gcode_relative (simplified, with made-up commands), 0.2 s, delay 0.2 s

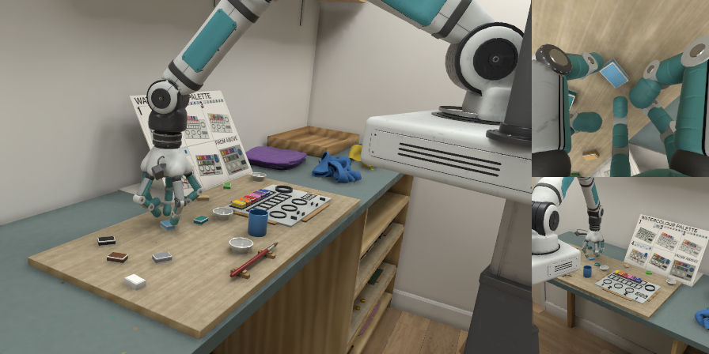R 571 295 48, 0 0 -100, 98 -19 0, 35, tips 0 -41 147, 26 -8 108, 11 15 146, -11 15 147, -26 -8 109. Base. Camera -186 875 406, 62 -74 -27, -75 -65 9

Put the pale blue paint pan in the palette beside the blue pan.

G91 G1 X-0.1 Y-0.2 Z-2.2 A0.0 B0.0 C0.0 S35.4
